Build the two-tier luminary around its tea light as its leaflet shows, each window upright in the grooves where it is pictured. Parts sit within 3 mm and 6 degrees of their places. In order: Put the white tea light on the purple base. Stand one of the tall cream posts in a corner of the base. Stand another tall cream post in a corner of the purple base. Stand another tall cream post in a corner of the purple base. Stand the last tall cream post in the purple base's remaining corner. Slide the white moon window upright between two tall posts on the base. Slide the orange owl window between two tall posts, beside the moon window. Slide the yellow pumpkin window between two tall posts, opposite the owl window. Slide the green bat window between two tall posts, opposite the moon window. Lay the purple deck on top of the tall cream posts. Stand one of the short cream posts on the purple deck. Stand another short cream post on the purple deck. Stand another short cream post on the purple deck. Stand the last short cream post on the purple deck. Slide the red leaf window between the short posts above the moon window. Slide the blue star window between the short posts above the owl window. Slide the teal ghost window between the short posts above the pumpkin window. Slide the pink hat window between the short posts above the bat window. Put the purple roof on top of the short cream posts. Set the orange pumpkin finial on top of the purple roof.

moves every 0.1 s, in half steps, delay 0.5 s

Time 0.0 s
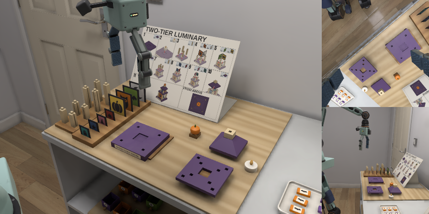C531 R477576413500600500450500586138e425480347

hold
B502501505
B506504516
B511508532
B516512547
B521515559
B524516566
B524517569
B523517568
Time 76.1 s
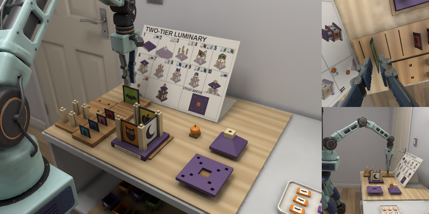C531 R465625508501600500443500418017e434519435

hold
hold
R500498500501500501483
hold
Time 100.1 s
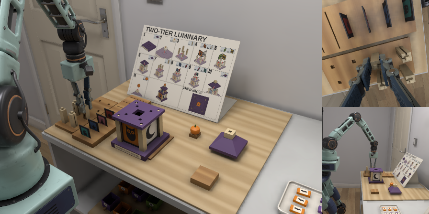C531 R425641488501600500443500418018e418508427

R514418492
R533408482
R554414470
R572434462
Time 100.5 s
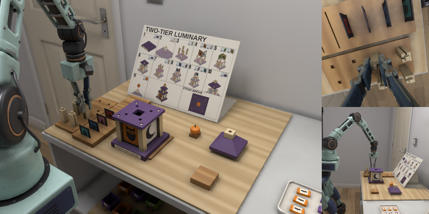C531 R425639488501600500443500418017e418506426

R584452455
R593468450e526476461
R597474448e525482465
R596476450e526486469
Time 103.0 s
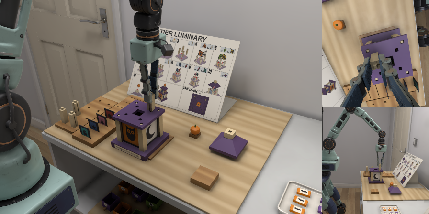C531 R487613454500600500443500418017e441491401

hold
hold
hold
R500496500
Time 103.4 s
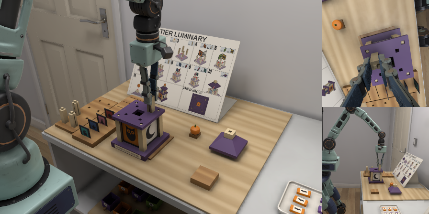C531 R487614454500600500443500418017e441491401

R500482500
R500464500
R497448500
R487442504
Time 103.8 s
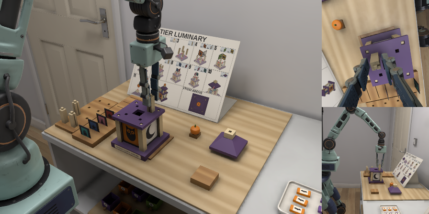C531 R487614454500600500443500418034e441491401

R456462515
R424490528
R407512533
R403524532e466500513
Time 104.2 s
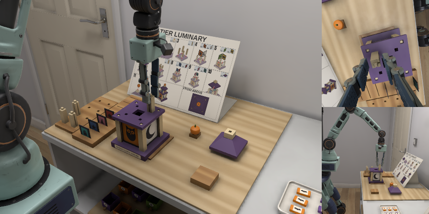C531 R487609454500600500443500418034e439489397

R405528530
R403530532
R406528532
R406528532
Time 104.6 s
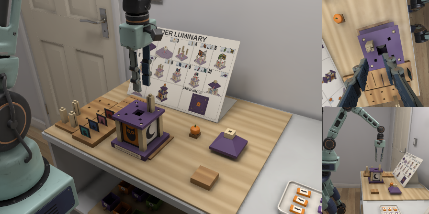C531 R475603458500600501443501418034e434487395

R406528532
R406528532500500500500
R405528530
R406528532
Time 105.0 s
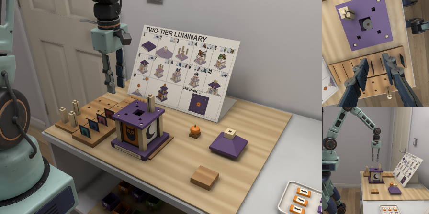C531 R457608464500600500443500418034e429487398

R407526533
R407528530
R416538528
R429546524
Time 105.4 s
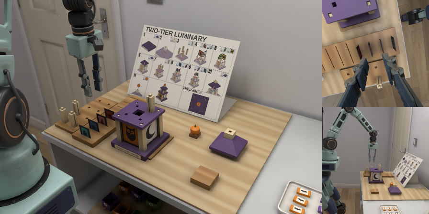C531 R437614471501600500443500418034e423490404

R459546515e475526532
R486538505e487518521
R500522500
R501506499
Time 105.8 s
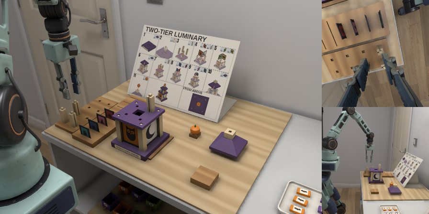C531 R414621479501600500443500418034e414495413

hold
hold
R500510503
R498522504
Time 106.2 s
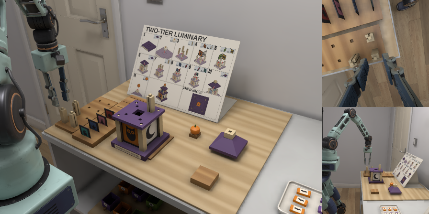C531 R406630482501600500443500418034e410500418

R499534501
R500540500
R500536500
R500526500
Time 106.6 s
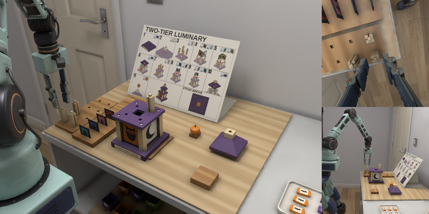C531 R406631482501600500443501418034e410500419

R500514500
hold
hold
R500498500500500500475
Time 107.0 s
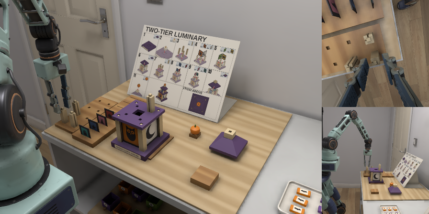C531 R406638482501600500443500418034e410504423

hold
R500500500
hold
hold
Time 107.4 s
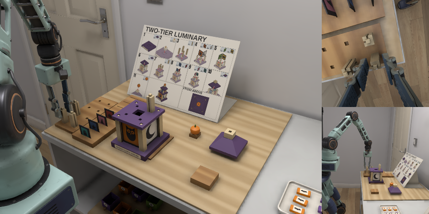C531 R406641482501600500443501418033e410505424

hold
R500498500
R500480500
R501456499
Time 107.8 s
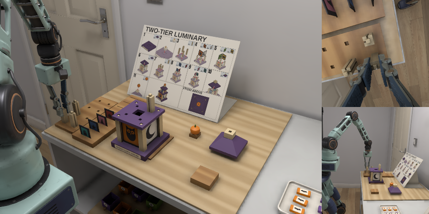C531 R406641482501600500443501418018e410505424

R509428495
R519408491
R537406481
R556414472
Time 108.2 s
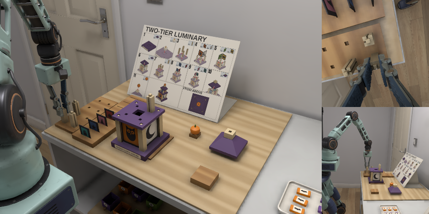C531 R406639482501600500443501418017e410504423

R576434461
R587456452
R595474448
R596484450e522482465
